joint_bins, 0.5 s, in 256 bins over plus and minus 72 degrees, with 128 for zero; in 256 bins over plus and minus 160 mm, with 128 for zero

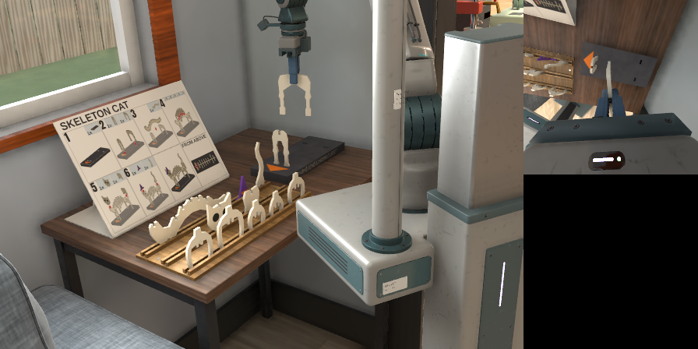R joints 19 29 28 90 -14 65 -35, 596 14 1018, 0 1 -100, 73 -68 -1, 6. Torso joints 488. Base. Camera -898 685 1430, 86 -32 -39, -37 -93 -7

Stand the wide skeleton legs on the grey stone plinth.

130 148 117 104 127 131 137 0 128 128 128 128
